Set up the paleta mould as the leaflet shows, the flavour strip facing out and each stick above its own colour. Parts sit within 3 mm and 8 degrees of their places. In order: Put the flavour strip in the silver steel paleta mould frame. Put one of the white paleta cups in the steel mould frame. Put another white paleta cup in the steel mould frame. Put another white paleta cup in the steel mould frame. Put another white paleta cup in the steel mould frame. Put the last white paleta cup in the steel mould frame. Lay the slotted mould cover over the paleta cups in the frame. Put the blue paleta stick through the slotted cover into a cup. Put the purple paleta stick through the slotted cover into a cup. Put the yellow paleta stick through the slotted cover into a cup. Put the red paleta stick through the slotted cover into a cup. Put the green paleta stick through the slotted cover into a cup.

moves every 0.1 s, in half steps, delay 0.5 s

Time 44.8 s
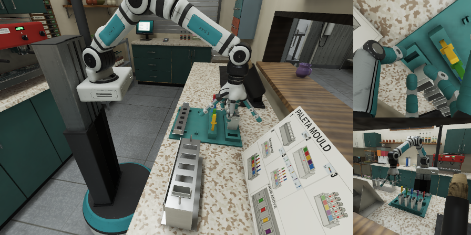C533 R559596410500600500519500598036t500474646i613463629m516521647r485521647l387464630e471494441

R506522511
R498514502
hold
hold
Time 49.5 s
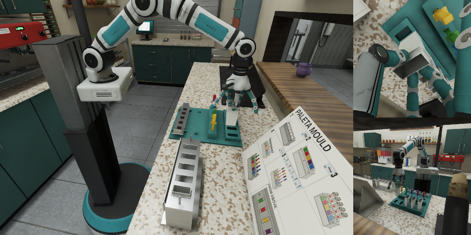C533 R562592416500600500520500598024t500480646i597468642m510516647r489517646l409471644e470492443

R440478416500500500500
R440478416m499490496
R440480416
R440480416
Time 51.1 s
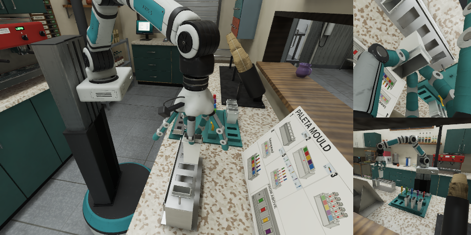C533 R510576342501600501520499598023t500479646i600467640m510516647r489516646l411471645e445486416

hold
hold
hold
hold
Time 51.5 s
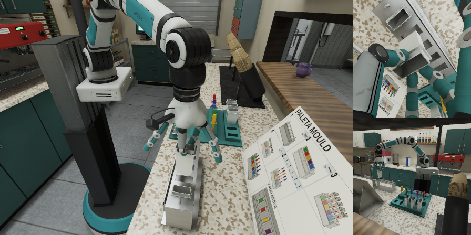C533 R507580337501600501521499598024t500479646i600467640m511515647r489516646l411471645e445488413

R497496504
R497496506
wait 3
R497514504502498498500
R499530506504498499500
R497540504504498501500
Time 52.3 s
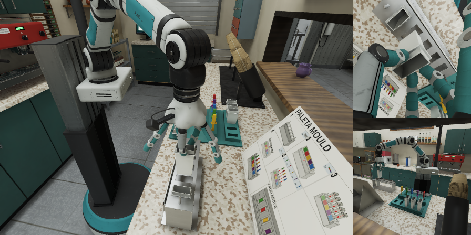C533 R507580338501600501521499598024t500479646i600467640m511515647r489516646l411471645e445488413

R498544502
R498550502m501490496r499490496
R497554504
R497560504
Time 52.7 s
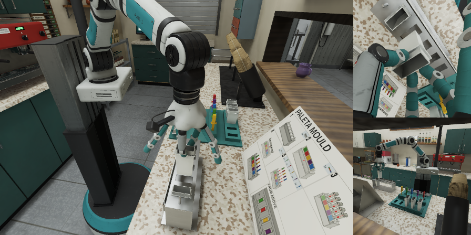C533 R507583338501600503520497598024t500479646i600467640m511515647r489516646l411471645e446489412

R498560502
R498552502
R498542502
R497528504
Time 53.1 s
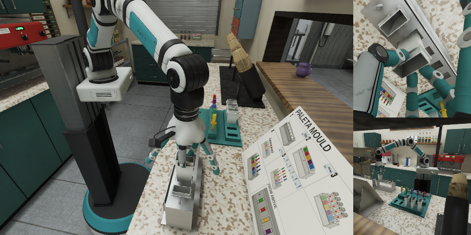C533 R507595338500600504519496598024t500479646i600467640m511515647r489516646l411471645e448493410

R497516504
R498508502
hold
R498498502
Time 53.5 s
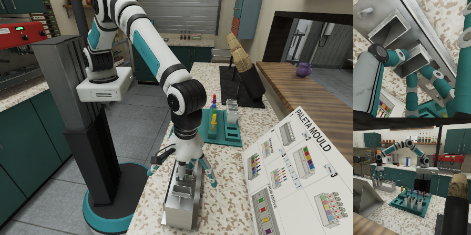C533 R507607338500600504519496598024t500479646i600467640m511515647r488515646l411471645e450497407

hold
Rt500508496m500494497r501494497
Rt500503499m500498499r500498499
Rt500499500m501500500r499500500
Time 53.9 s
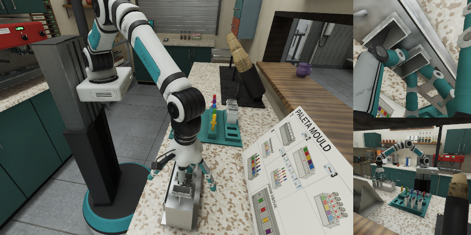C533 R507610338501600504519496598024t500479646i600467640m511515647r488515646l411471645e450498406

Rr499500500
Rt500499500m501501500r499501500
Rt500499500
Rt500497500m502502500r498502500
hold
Rt500497500
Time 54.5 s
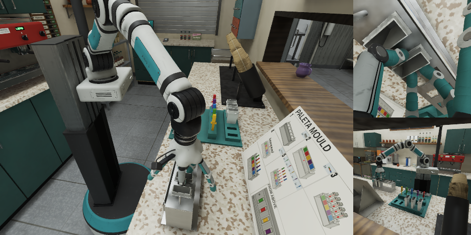C533 R507610338501600503519497598027t500477647i600467640m512516647r487517646l411471645e450498406

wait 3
R497474504t500499500m501502500r499502500
R501452508
R515442531t500501500i506498495m502503500r499502500l489496493
R533446556t500501500i505498496m501502500l483495489
R547464577i510497492r500501500l482494488
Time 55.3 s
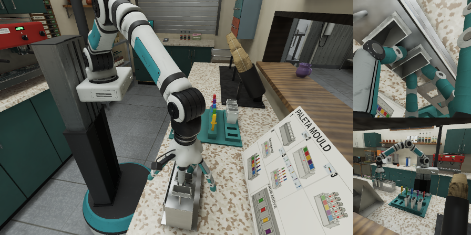C533 R507610338501600503519496598032t500474646i600467640m514518647r486518647l411471645e450498406

R553486591i510497492l487496491
R555496593498500500500i507498495l493498494
R555496593i504499496l496499496
R554496595i504499496
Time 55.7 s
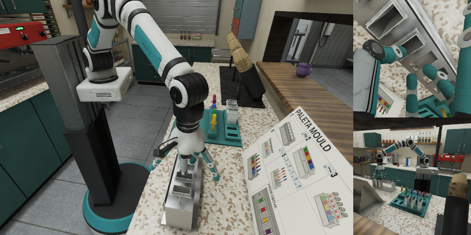C533 R511599344501600503519497598035t500474646i601467639m515520647r485520647l402468640e450492412

R554496595l498499498
R555496593500500500500l498499498
R555496593
R557496593l496499496
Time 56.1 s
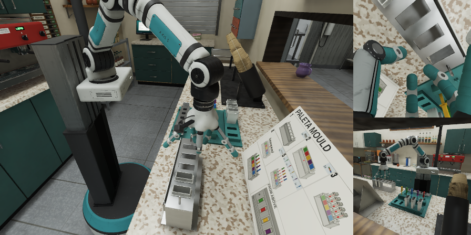C533 R524597364501600502519498598036t500474646i609465633m515521647r485521647l391464632e454488422

R557496593
R555496593500500500500l497499498
R555496593
R555498593l496499496
